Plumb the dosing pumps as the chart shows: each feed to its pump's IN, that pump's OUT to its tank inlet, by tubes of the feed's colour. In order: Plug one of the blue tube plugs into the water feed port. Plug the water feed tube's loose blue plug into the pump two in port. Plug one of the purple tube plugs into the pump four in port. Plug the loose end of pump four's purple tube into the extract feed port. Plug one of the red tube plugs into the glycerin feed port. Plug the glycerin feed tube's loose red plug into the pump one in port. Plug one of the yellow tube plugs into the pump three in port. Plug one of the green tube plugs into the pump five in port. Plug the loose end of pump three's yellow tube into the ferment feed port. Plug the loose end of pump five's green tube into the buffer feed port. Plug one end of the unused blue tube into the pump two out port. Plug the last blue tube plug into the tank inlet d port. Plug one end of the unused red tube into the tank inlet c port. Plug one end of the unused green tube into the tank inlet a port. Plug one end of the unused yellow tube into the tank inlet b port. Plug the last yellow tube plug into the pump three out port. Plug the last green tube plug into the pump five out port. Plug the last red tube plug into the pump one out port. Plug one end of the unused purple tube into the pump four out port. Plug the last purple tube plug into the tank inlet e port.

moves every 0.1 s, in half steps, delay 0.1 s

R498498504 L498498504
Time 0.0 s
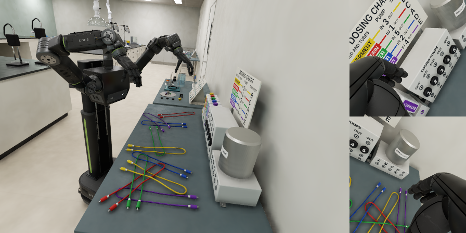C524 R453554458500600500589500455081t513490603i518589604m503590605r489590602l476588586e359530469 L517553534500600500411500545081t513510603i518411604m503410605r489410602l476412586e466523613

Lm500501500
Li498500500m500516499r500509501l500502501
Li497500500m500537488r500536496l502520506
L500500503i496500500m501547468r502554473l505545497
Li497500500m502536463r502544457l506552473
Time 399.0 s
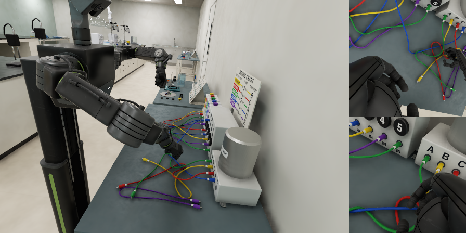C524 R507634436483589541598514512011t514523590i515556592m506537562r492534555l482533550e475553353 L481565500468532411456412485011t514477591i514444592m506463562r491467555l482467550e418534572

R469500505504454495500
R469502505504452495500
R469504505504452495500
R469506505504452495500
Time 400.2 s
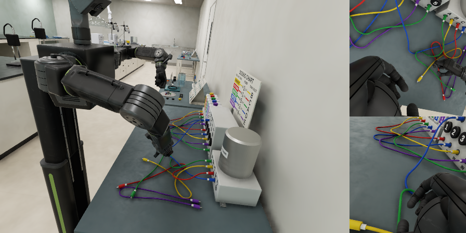C524 R490639439462589525557502582011t514523590i515556592m506537562r492534555l482533550e481545362 L481565500468532411456412485011t514477591i514444592m506463562r491467555l482467550e418534572

R471536508502486499500
R477532506
R485520503
hold
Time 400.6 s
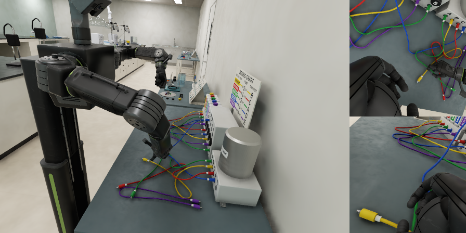C524 R485646441460589521547500588011t514523590i515556592m506537562r492534555l482533550e481550366 L481565500468532411456412485011t514477591i514444592m506463562r491467555l482467550e418534572

hold
hold
hold
R490504503499498498500
R481512508499496496500
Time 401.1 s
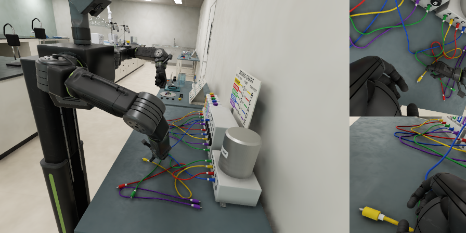C524 R484647441460589521547500588011t514523590i515556592m506537562r492534555l482533550e481551366 L481565500468532411456412485011t514477591i514444592m506463562r491467555l482467550e418534572

R470520514498494494500
R466524517497492492500
R467526516497492492500
R472526513
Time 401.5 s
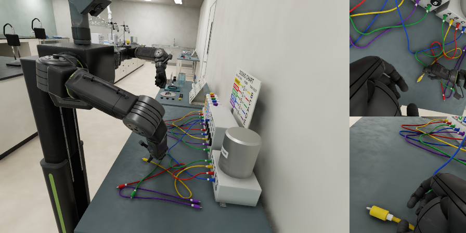C524 R481650444462590519544500590011t514523590i515556592m506537562r492534555l482533550e481555367 L481565500468532411456412485011t514477591i514444592m506463562r491467555l482467550e418534572

R481526508498498497500
R491524501i500497500
R497518500t500499500i500498499
R499514498t500504499i501495498m500499499r500500499l500500499
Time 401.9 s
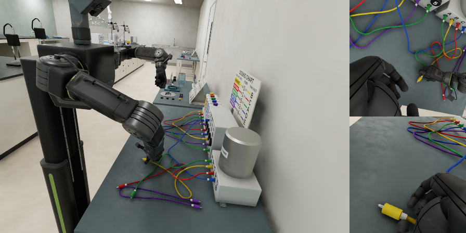C524 R477655445463592517542500591011t514523590i515556592m506537562r492534555l482533550e480559368 L481565500468532411456412485011t514477591i514444592m506463562r491467555l482467550e418534572

Rt500503500i500499500m500499501r500501500l500500501
Rt500503499i500496499m499500500r500500499l500500499
Rt500500501i499501501m500500501r500500501l500500501
Rt500501499i500498499r500499500l501500500
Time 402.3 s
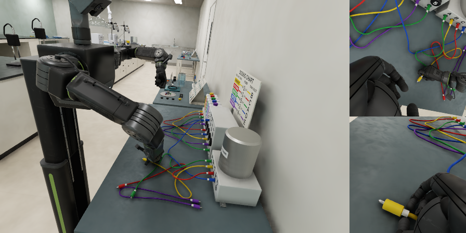C524 R478657445464592516542500591006t514526590i515552591m505536562r492534555l482533550e480561369 L481565500468532411456412485011t514477591i514444592m506463562r491467555l482467550e418534572

Rt501505498i501495498m500500498r500500498l500500499
Rt500503500i500496500m499500500r500500501l501500500
Rt500503501i500497501m500500501r500500501l500500501
Rt500502502i500497502l500500501
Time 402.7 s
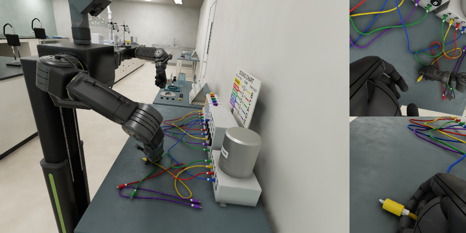C524 R478657445464592516542500591001t515529589i516548590m505536561r492534554l482533549e480561369 L481565500468532411456412485011t514477591i514444592m506463562r491467555l482467550e418534572

Rt500503501i501496501
Rt500503500i501495500
Rt500505500i501495499
Ri501494498
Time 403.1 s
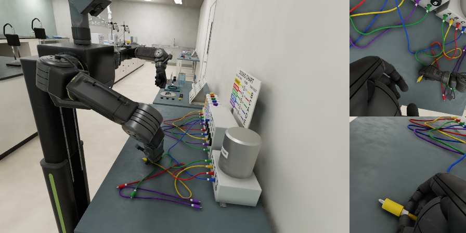C524 R478657445464592516542500591000t515530591i516546593m506536563r492533556l482533550e480561369 L481565500468532411456412485011t514477591i514444592m506463562r491467555l482467550e418534572

Rt500501499i500498499
Rt501506496i501493496m500500498r500501499l500500499
Rt501511493i502488492m500500497r500500497l501500498
Rt501514492i502487491
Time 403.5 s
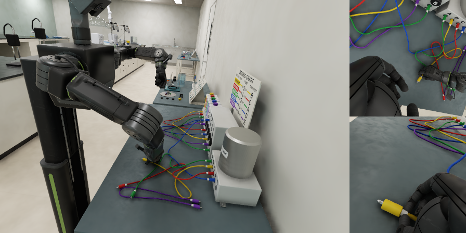C524 R478656445464592516542500591000t515531591i516545593m506536562r492534555l482533550e480561369 L481565500468532411456412485011t514477591i514444592m506463562r491467555l482467550e418534572

Rm500500497l501500498
Rm500500497r500500498l501500498
Rr500500498
Rm500500497r500500498l500500498
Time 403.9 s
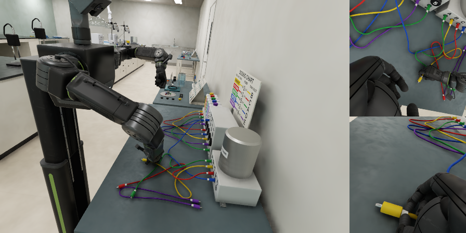C524 R478657445464592516542500591000t515531591i516544592m506536558r492533552l483533547e480561369 L481565500468532411456412485011t514477591i514444592m506463562r491467555l482467550e418534572

R497492500r500500498l500500498
R497484500m500500497r500500498
R498470497r500500498l500500498
R496458498t501510495i502491494m500500498r500501498l500501498
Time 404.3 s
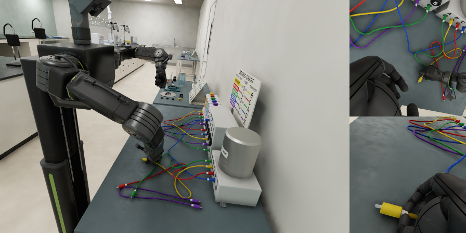C524 R478655445464592516542500591000t515531591i516544592m506536555r492533550l483533545e480560369 L481565500468532411456412485011t514477591i514444592m506463562r491467555l482467550e418534572

R499436498t500507496i501493496m500501498
R497418500t501508496i502492496
R499420498t501509495i502491495m500501499r499501499l500501499
R496436498t501511494i501490493
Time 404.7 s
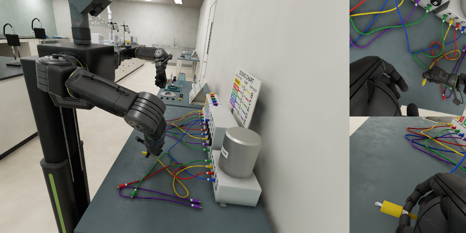C524 R478644445464592517542500591000t516531591i518544592m506537553r492534548l482534543e481551367 L481565500468532411456412485011t514477591i514444592m506463562r491467555l482467550e418534572

R498450497t500512493i499489493
R498458497t501513492i502488492r500501499l500501500
R499470498t501514492
Rr500501499
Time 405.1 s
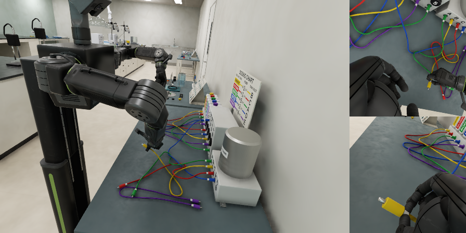C524 R478635445464592516542500591000t515531591i516544592m506538552r491535547l482535543e482542366 L481565500468532411456412485011t514477591i514444592m506463562r491467555l482467550e418534572

R497494500
hold
hold
B500502500
B501509500
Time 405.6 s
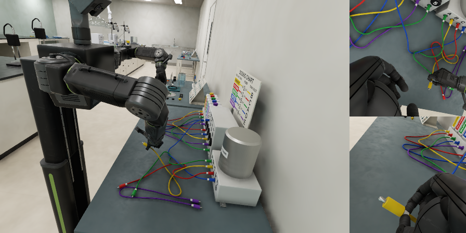C524 R478634445464592516542500591000t515531591i516544592m506538552r491536547l482535543e483541366 L481565500468532411456412485011t514477591i514444592m506463562r491467555l482467550e418534572

B503518500
B504527500
B505536500
B507543501
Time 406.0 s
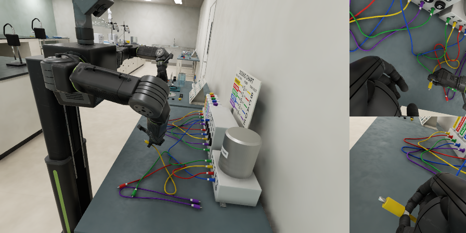C524 R479634453464592517542500591000t515531591i516544592m506538552r491536547l482535543e484541373 L483565508468532411456412484011t514477591i514444592m506463562r491467555l482467550e419534579

B508549501
B508554500
B508557500
B508558501
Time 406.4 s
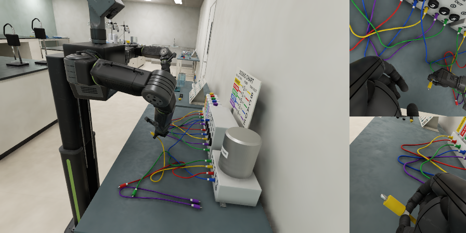C524 R484634476464592517542500591000t515531591i516544592m506538552r491536547l482535543e489541394 L488565531468532411456412485011t514477591i514444592m506463562r491467555l482467550e424534600

B509558501
B509557500
B508554500
B507549500
